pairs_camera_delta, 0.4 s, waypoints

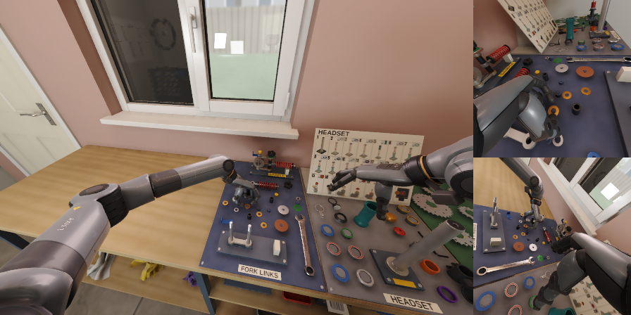R 324 113 428, -1 81 58, -54 -49 68, 96, tips 17 -13 122, 29 106 123, 6 107 125, -18 107 121. L 46 201 666, 8 98 17, -92 14 -38, 12, tips 17 -26 107, 26 -66 109, 6 -44 75, -13 -40 67. Base. Camera 568, 0 -81 -58

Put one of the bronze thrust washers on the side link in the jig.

R: position x=+0 y=+0 z=+0 thumb thumb_x=+0 thumb_y=+0 thumb_z=+0 index index_x=+0 index_y=+0 index_z=+0 middle middle_x=+0 middle_y=+0 middle_z=+0 ring ring_x=+0 ring_y=+0 ring_z=+0 | L: position x=-1 y=+4 z=+0 rotation rx=+0.1 ry=+0.0 rz=+0.1 grip=+1 thumb thumb_x=+0 thumb_y=+0 thumb_z=+0 index index_x=+0 index_y=+0 index_z=+0 middle middle_x=+0 middle_y=+0 middle_z=+0 ring ring_x=+0 ring_y=+0 ring_z=+0 | base forward=+0 left=+0 turn_left=+0.0
